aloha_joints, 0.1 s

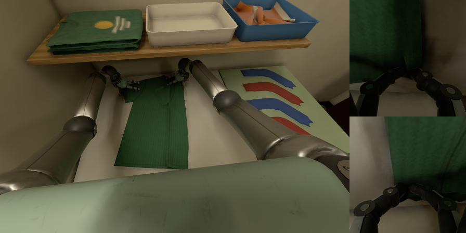R joints 56 2 -29 34 -31 -57 -39, 807 -128 771, 44 0 -90, 0 100 0, 4, tips 0 -12 145, 23 102 130, 0 10 146, -23 103 129. L joints 48 14 -13 46 -36 -60 -51, 790 279 769, 43 0 -90, 1 100 1, 2, tips 0 12 145, 23 -101 130, 0 -8 147, -23 -103 129. Torso joints 702. Base. Head -6 59. Camera 122 -7 1413, 51 -6 -86, -11 -99 0
[0.832, 0.238, -0.228, 0.804, -0.635, -1.049, -0.884, 0.02, 0.000, 0.012, 0.145, 0.023, -0.101, 0.130, 0.000, -0.008, 0.147, -0.023, -0.103, 0.129, 0.982, 0.041, -0.513, 0.600, -0.535, -0.987, -0.675, 0.03, 0.000, -0.012, 0.145, 0.023, 0.102, 0.130, 0.000, 0.010, 0.146, -0.023, 0.103, 0.129, 0.702, 0.000, 0.000, 0.000, -0.110, 1.026]

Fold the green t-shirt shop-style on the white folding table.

[0.836, 0.235, -0.233, 0.782, -0.627, -1.037, -0.891, 0.00, 0.000, 0.007, 0.145, 0.023, -0.103, 0.129, 0.000, -0.003, 0.147, -0.023, -0.102, 0.129, 0.986, 0.037, -0.515, 0.582, -0.528, -0.979, -0.682, 0.05, 0.000, -0.013, 0.146, 0.023, 0.105, 0.126, 0.000, 0.011, 0.147, -0.023, 0.103, 0.129, 0.702, 0.000, 0.000, 0.000, -0.110, 1.026]
